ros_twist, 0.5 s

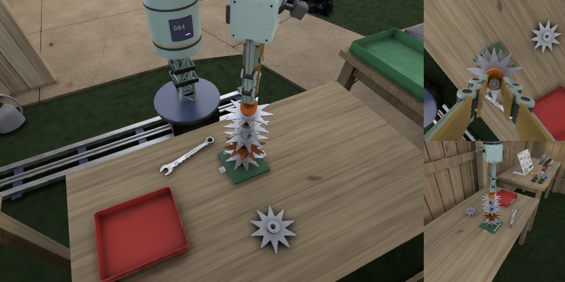R 950 -63 330, 0 0 -100, 73 -69 0, 27. Camera 1362 -327 741, -58 21 -79, 39 92 -4

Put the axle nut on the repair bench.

twist: {linear: {x: 0.000, y: 0.000, z: 0.000}, angular: {x: 0.00, y: 0.00, z: -0.07}}
gripper: {position: 0.013}
